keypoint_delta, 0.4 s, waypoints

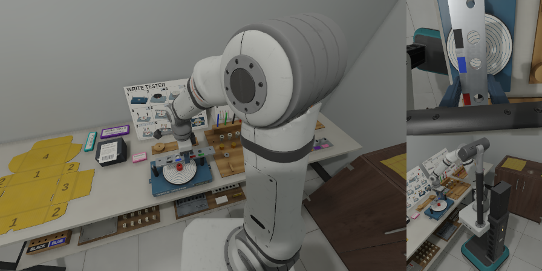R -73 547 384, 2 100 -6, -27 7 96, 42. Base. Camera 1544, 0 74 68, 100 0 0

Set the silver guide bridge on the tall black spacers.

R466504494496500509501499490 B500500500
